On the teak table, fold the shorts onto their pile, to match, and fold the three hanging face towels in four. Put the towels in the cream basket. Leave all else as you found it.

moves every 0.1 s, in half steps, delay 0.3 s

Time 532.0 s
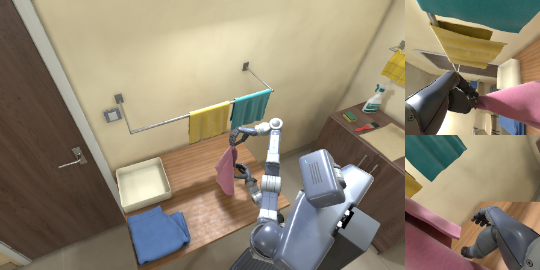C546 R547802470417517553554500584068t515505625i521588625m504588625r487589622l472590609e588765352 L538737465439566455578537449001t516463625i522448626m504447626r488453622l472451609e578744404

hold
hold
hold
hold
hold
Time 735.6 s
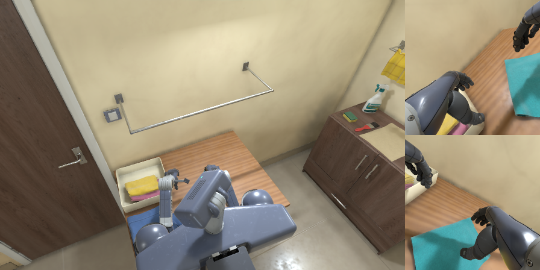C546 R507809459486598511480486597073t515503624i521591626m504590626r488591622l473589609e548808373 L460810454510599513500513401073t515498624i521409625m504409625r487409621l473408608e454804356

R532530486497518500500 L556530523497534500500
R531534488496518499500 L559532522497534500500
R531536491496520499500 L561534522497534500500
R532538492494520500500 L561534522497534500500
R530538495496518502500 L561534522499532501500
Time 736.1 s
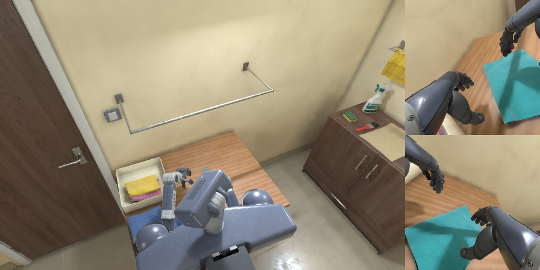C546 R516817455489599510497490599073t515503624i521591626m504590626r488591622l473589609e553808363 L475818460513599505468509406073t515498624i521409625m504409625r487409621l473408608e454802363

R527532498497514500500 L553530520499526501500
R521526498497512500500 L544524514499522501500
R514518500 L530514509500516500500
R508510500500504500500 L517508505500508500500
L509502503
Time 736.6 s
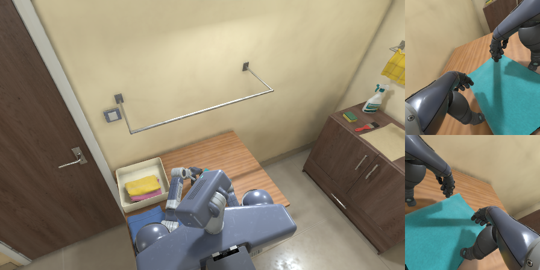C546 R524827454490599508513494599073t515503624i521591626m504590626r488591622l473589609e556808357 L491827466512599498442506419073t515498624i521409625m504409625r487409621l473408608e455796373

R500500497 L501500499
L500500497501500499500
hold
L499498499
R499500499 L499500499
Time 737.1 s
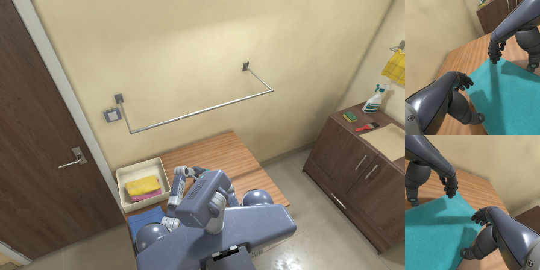C546 R525829454490599507516494599073t515503624i521591626m504590626r488591622l473589609e557807356 L494829468512599497437505422073t515498624i521409625m504409625r487409621l473408608e456794376

R499510499500502500500 L501510499500502500500
R499520499500504500500 L504520498499504501500
R500526497500506500500 L507524501499506501500
R500524497 L507524501
R500522497499502501500 L504522498500502500500
R497520497 L500518497
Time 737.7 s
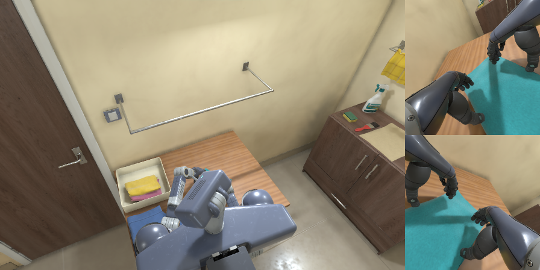C546 R525831454490599507517494598073t515503624i521591626m504590626r488591622l473589609e557807356 L494831468512599497436505423073t515498624i521409625m504409625r487409621l473408608e457794376

R499518499 L499516499
R499514499 L499516499
R500512497 L499512499
R500510497 L500510497
hold
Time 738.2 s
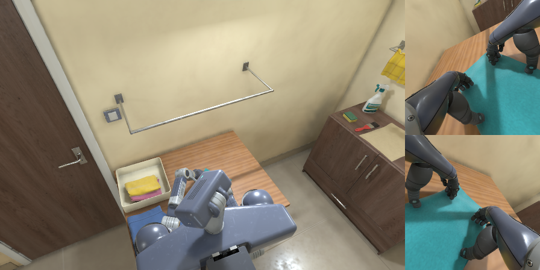C546 R525838454489599507519495598073t515503624i521591626m504590626r488591622l473589609e558807354 L495837468511599496435505425073t515498624i521409625m504409625r487409621l473408608e457793377

Rt499501500 Lt500499500
hold
hold
Rt500506500i500495500m500495500r500495500l500493500 Lt500494500i500506500m500505500r500505500l500505501
Ll500505501
Rt500506500m500495500r500495500l500494500 Lt500494500i500506500m500505500r500505500l500504500
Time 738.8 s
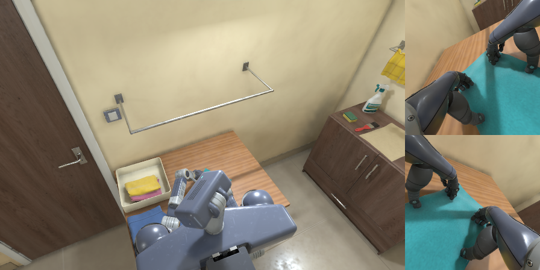C546 R525839454489599507519495598073t515503624i521591626m504591626r488591622l473589609e558807354 L495839468511599496435505424074t515498624i521409625m504409625r487409621l473408608e457793377

R501506499t500506500i500495500m500495500r500495500l500494500 Lt500494500i500506500m500505500r500505500
Rt500506500m500495500r500495500l500494500 Lt500494500i500506500m500505500r500505500
Rt500507501i500495500m500495500r500495500l500494500 Lt500494500i500506500m500505500r500505500l499497498
Ri500495500m500495500r500495500l500494500 Lt500494500i500505500m500505500r500505500l499497498
Rt500506500i500495500m500495500r500495500l500494500 Lt500493500i500505500m500505500r500505500l499497498
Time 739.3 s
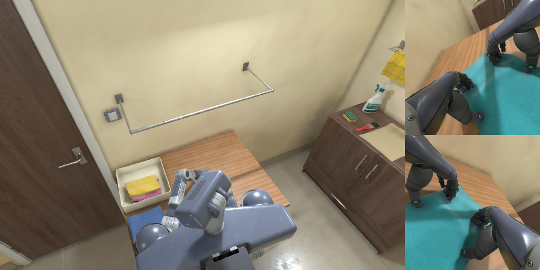C546 R525839454489599507519495598064t515506624i521584625m504585626r488585622l473579609e558807354 L495839468511599496435505424062t515494624i521418625m504415625r487416621l474417611e457793377

Rt500505500i500495500m500495500r500495500l500495500 Li500505500m500505500r500505500l499492498
Ri500495500m500495500r500495500l500495500 Lt500494500i500504500m500505500r500505500
Rt499506500i500495500m500495500r500495500l500495500 Lt500495500i500504500m500505500r500505500
Ri500494500m500495500r500495500l500495500 Lt500494500i500504500m500505500r500505500
Ri500494500m500494500r500495500l500495500 Li500504500m500505500r500505500
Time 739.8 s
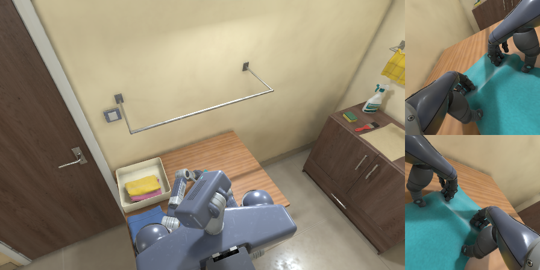C546 R525839454489599507519495598054t516509624i521577626m504579626r488578622l473570609e558807354 L496839468511599496435505425050t515488624i521426625m504421625r488423622l473414610e457793377

Rt500506500i500494500m500494500r500495500l500496500 Lt500495500i500504500m499505500r500505500
Rt500507500i500494500m500494500r499494500l500496500 Lt500495500i500504500m499505500r500505500
Rt500507500i500494500m500494500r499494500l500496500 Li500504500m500505500r500505500
Rt500507500i500494500m499494500r500494500l500496500 Lt500496500i500504500m500505500r500505500
Rt500507500i500493500m499494500r500494500l500495500 Lt500496500i500504500m500505500r500505500
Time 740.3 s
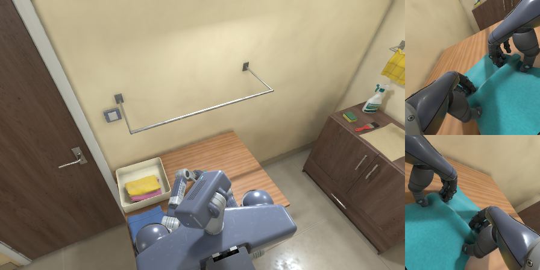C546 R525839454489599507519495598043t515513624i521569626m504571626r488571622l472562609e558807354 L496839468512599496434505425039t515484624i521432625m504428625r488431622l473410609e457793377

Rt500507500i500493500m500494500r500494500l500495500 Lt500496500i500504500m500506500r500506500
Rt499508499i500492499m500493499r500494499l500495500 Lt500495500i500505500m500506499r500506500
Rt499508499i500492499m500493499r500494499l500495500 Li500505500m500506499r500506500
Rt499508499i500492499m500494499r500494500l500495500 Lt500495500i500505500m500506499r500506499
Rt500507500m500494500r500495500 Lt500495500i500505500m500505500r500506499
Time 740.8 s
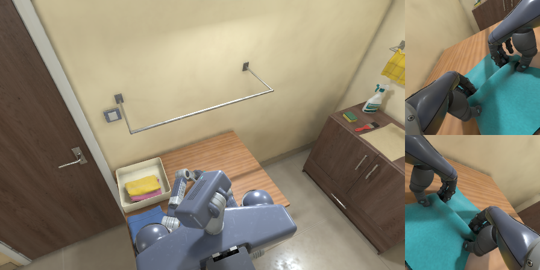C546 R525839454489599507519495598028t516519625i521560626m504564626r487562622l472555609e558807354 L496839468512599496434505425030t515481624i521438625m504434626r488438622l473410609e457793377

Rt500507500i499493499m500494500r500495500 Lt499494500i500505500m500505500r500506500
Rt500507500i499493499m500494500r500494500 Lt499494500i500506500m499505500r500505500
Rt500509500i499493498m500493499r500494500 Lt500493500i500506500m499506500r500505500
Rt500504499m500493499r500494499 Lt500493499i500507498m500507499r500506499
Rt501514497i499493498m500496498r500495499 Lt500492499i500507498m500507499
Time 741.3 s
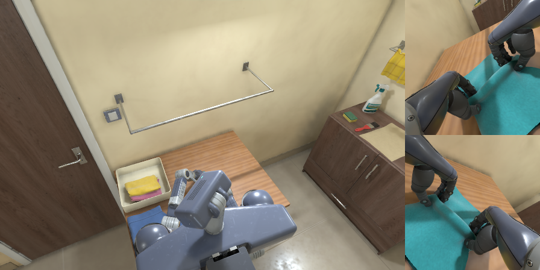C546 R525839454489599508519495598016t515524625i521553626m504557626r487554622l472549609e558807354 L496839468512599496434505425019t515477625i521444626m505440626r488446622l472410609e457793377

Rt502529491i499487494m500493496 Lt500497499m500507499r500504499
Rt504541483i498480490m501490494 Lm500505499
Rt504541481i495478488m501489494 Lt501482496i499508497m500505497
Rt503540481i493479489 Lt503468489i498514493m500508495r500501500l500501500
Lt504459482i497520490m501511494
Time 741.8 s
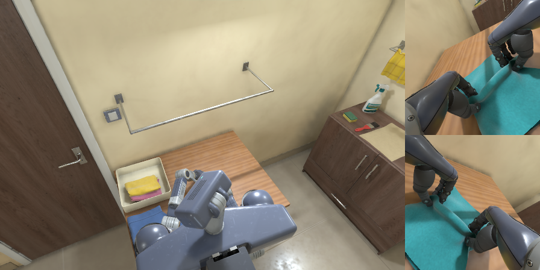C546 R525839454489599508519495598006t516529625i525549625m504551625r487549622l472549609e558807354 L496839468512599497434505425012t515475625i521450626m504445627r488452622l472410609e457793377

Ri496477488 Ll500502501
Rt504539481 Ll500503501
Rm500490495 Lt504463483i496521490m500511495l500502501
Li496522489
Lt504462482m500512495l500499500
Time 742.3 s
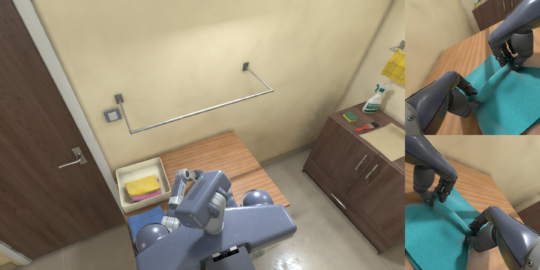C546 R525839454489599508519495598004t516531624i522550626m505550624r487548622l472549609e558807354 L496839468512599497435505425005t516469624i522450625m505448625r487452622l472411609e457793377

Lt504461481i496522488m500512494
Ll501499500
hold
hold
R503502497 L496502499t504461482i496522489
R503496497 L496494499
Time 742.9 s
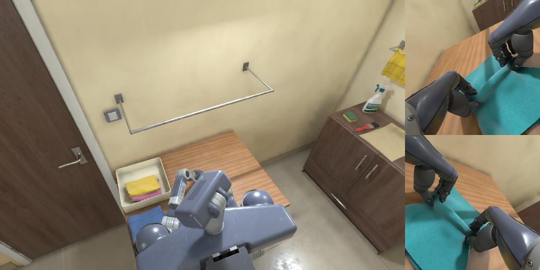C546 R525839454489599508519495598004t516531624i522550626m506550624r487548622l472549609e558807354 L496839468512599497435505425004t516469624i522451625m503449625r487452622l472412610e457793377

R503484497 L496484499
R503472497m499490495 L496472499t504460481m503512494
R501464496500500497500 L496464499
R500462497 L496460499m501513494
R497464497501498499500t504539481 L494462497503498500500
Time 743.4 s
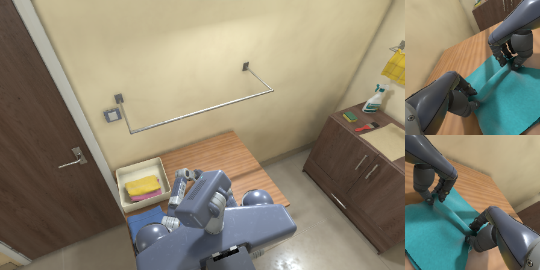C546 R525837454489599507519495598004t516531624i522550626m506550625r487548622l472549609e558807355 L496837468512599496435505425004t516469624i522451625m502449625r487453622l472413610e457793377

R497466497 L493464496
R497474497503498500500m502489495 L494474497501498499500
R499484499 L496482499
R500492497 L496490499
hold
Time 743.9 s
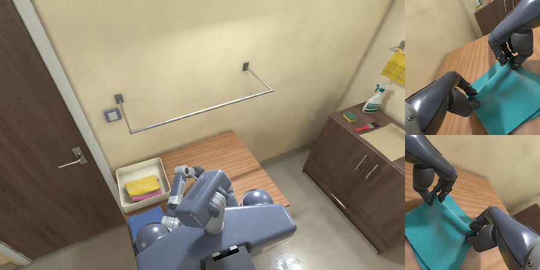C546 R525828454490599508519494598004t515532624i522550626m503550625r487547622l472549609e556808357 L495828468512599497435506424004t516469625i522450625m507449626r488453622l473413610e456793377

hold
hold
R500494497 L497494497
R499488499 L497488497503498500500
R499480499501498499500 L494478497
R497472497501496499500 L493470496501498499500
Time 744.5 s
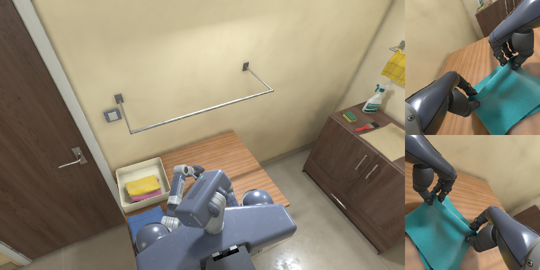C546 R524826454490599509518493598004t516532624i522550626m507550625r487547622l472549609e556808358 L495826468513599498436506424004t516469625i522450625m507449626r488453622l473413610e456793377

R497466497501496499500 L493464496503498500500
R497464497503498497500 L493464496503498500500
R497466497504498498500 L493466496501498499500
R496468499 L491468497501498499500
R497476497500498500500 L491474497503498500500
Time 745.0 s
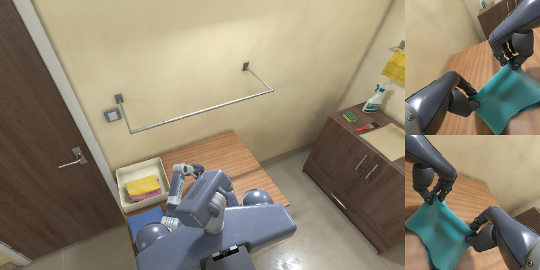C546 R524820454491599509516492598004t517532624i522551626m508550625r487547622l472549609e555808360 L494820468513599500437508423004t516469625i522450625m507449626r488453622l473413610e456794376

R499484499 L494482497
R500490497
hold
hold
R501500499
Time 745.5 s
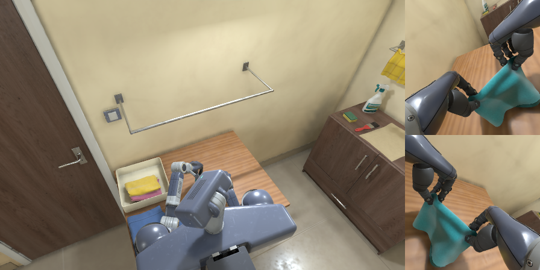C546 R523813454491599511515490598004t517532624i522551626m508550625r487547622l472549609e553808364 L493813467514599502439510422004t516468625i522450625m507449626r488453622l473413610e456793377

hold
hold
hold
Li496523488
hold
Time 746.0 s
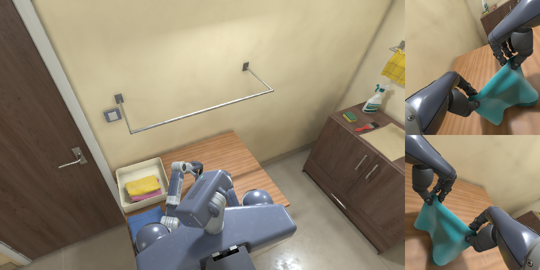C546 R523812454491599511515490598004t517532624i522551626m508550625r487547622l472549609e553808364 L493813467514599502438510422004t516468625i522450625m507449626r488453622l473413610e456793377

hold
hold
hold
hold
hold
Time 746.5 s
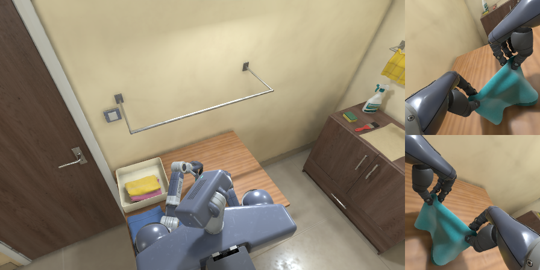C546 R523812454491599511515490598004t517532624i522551626m508550625r487547622l472549609e553808364 L493813467514599502438510422004t516468625i522450626m507449626r488453622l473413610e456793377

Lt504461481
hold
hold
hold
hold
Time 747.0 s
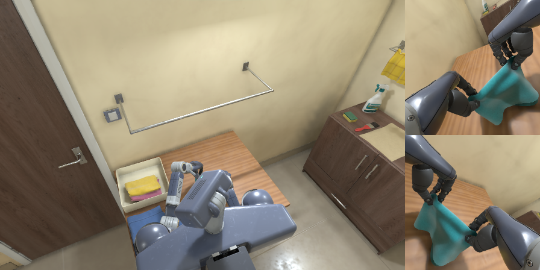C546 R523812454491599511515490598004t517532624i522551626m508550625r487547622l472549609e553808364 L493813467514599502438510422004t516468625i522450626m507449626r488453622l473413610e456793377

hold
R500494497501498499500 L494492497
R496486496 L493484496501498499500
R491472495504498498500 L489470495504496498500
R487458496504496498500 L481460493504496498500
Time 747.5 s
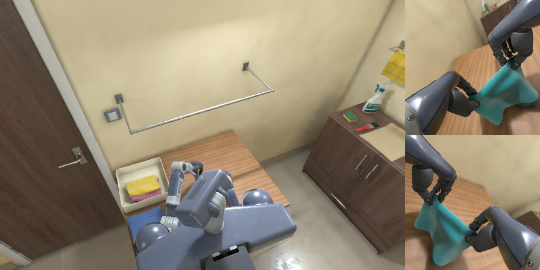C546 R523812454491599511514490598004t517532624i522551626m508550625r487547622l472549609e553808364 L493813467514599502438510422004t516468625i522450626m507449626r488453622l473413610e456793377

R477450495506492497500 L471452489504494498500
R469450495508490497500 L466450487507492498500
R459454494508488497500 L457454484508490497500
R450460494508486497500 L449462482508488497500
R440464496508484497500 L443468479507486498500
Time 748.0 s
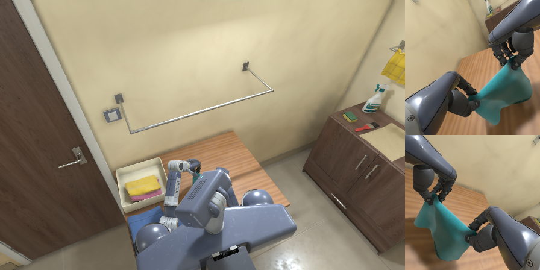C546 R519803454492599515510486599004t517532624i522551626m508550625r487547622l472549609e550808369 L488803466515599506442514420004t516468624i522450626m507449626r488453622l473413610e455793377

R433468498510482498500 L437470479507484498500
R428472498508480500500t503539481 L434472479507484498500
R424476499508480500500 L430476478507484498500
R425482501510482498500 L429480479507484498500
R428486503510482498500 L430484481507484498500
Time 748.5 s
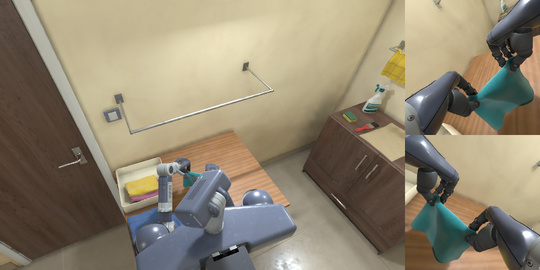C546 R503793454492597522495478597004t518532624i522551626m508550625r487547622l472549609e544807377 L473794461516597516453521414004t515468624i522450626m508448627r488453622l473413610e451796372

R431490503508482500500 L433488483508484500500
R432494505510484501500 L433492486508484500500
R432496508510484501500 L432494488508484500500
R431496509510484501500 L432496488508484500500e498508484
R430496510510484501500 L430496489508484500500
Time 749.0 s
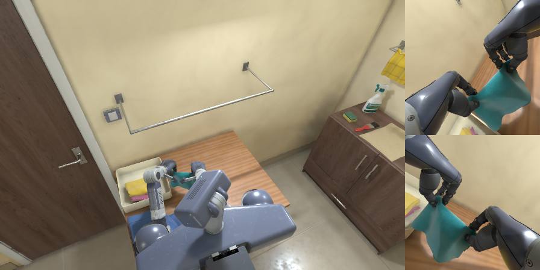C546 R483789455489595528479470593003t519533624i522552626m508550626r487547622l472549609e538805383 L454790457514596525467528410004t515468624i522450626m508448627r488453622l473413610e448799367

R430496510510484501500 L429496493510484501500
R431494515510486501500 L429496496510484501500
R433496516509486503500 L431496498510484501500
R433498516510486504500 L431496500510484501500
R434498517511486503500 L431498500510486501500
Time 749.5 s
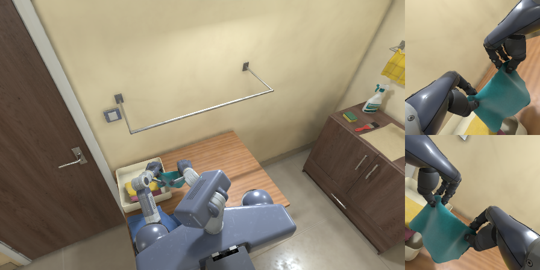C546 R464789459485593534465463586003t520533624i522552626m508550626r487547622l472549609e533803388 L434789455510593535481536409004t514467624i522450626m508447627r488453622l473413610e446801363

R437496520511488503500 L432498505511488503500
R440498523510488504500 L435498507511488503500
R441500524511490505500 L438498510511488503500
R443502526513490504500 L441500513513490504500
R444506530513490504500 L442504517514490505500
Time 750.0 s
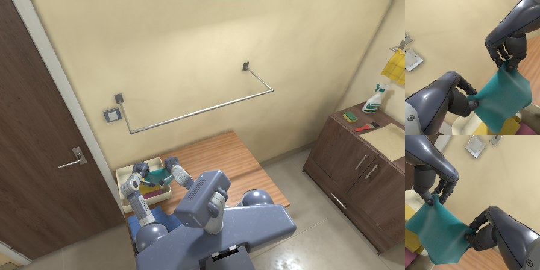C546 R445788464479589540456455578003t520534624i522553626m508551626r487547622l472549609e526799393 L415788457503590544492545411004t513467624i522450626m508447628r488453622l473413610e443802362

R446510534513492504500 L444510521514490505500
R447514535514492505500 L446514526514492505500
R447518535516492507500 L446518528514492505500t507463482
R450520538516494507500 L446520531514492505500
R454522539514494505500t499536482 L450522533516492504500
